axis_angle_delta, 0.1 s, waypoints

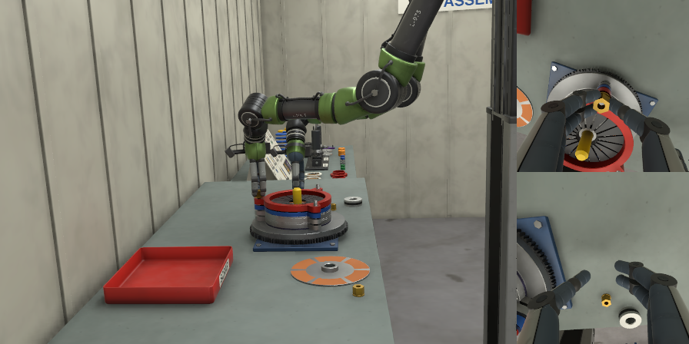R 488 -238 77, 0 0 -100, 1 -100 0, 34, tips 0 -26 146, 12 25 146, -12 26 146. L 577 4 128, -2 8 -100, 25 -96 -9, 10, tips 0 14 143, 12 -12 145, -12 -13 145. Base. Camera 320 1612 519, 15 -97 -20, -99 -14 -6

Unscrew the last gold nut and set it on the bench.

right position: 0.0 0.1 0.0; rotation: -0.34 -0.05 0.94 0.5; gripper: 3.5; thumb: 0.0 0.0 0.0; index: 0.0 0.1 0.0; middle: 0.0 0.0 0.0
left position: -0.1 0.1 0.1; rotation: -0.04 -0.02 1.00 21.8; gripper: 0.0; thumb: 0.0 -3.0 -1.8; index: 0.0 2.1 -1.0; middle: 0.0 2.4 -1.2
base: 0.0 0.0 0.0
